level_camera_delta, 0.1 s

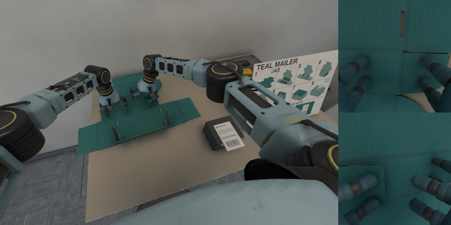R -140 539 460, -35 93 -14, -87 -37 -32, 41, tips 19 -29 113, 19 28 112, -19 27 112, -19 -29 113. L -269 550 407, 0 100 0, -93 0 -36, 76, tips 19 46 131, 19 -46 131, -19 -46 131, -19 45 131. Base. Head -20 54. Camera 566, 0 81 58, 100 0 0

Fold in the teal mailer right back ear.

R495511500504500490488t500506498i500492497m500492497r500509496 L500512499500500500502t500500500i500499501m500500500r500501500 B500500500
